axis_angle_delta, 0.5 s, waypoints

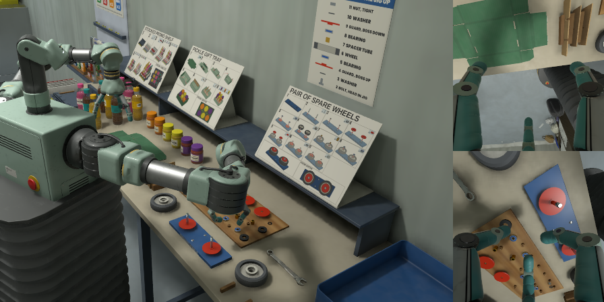R 339 -442 88, 0 0 -100, -14 99 0, 51, tips 0 -42 144, 25 15 133, -26 15 133. L 478 191 250, 0 0 -100, 0 -100 0, 142, tips 0 82 147, 71 -41 147, -71 -41 147. Base. Camera -640 -1026 923, 76 46 -46, 54 -84 4

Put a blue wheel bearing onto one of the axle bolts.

right position: 3.5 -0.4 -1.3; rotation: -0.64 -0.76 -0.04 0.1; gripper: 2.9; thumb: 0.0 1.9 -1.1; index: -0.6 -0.3 -0.1; middle: 0.8 -0.4 -0.1
left position: 0.0 0.0 0.0
base: 0.0 0.0 0.0
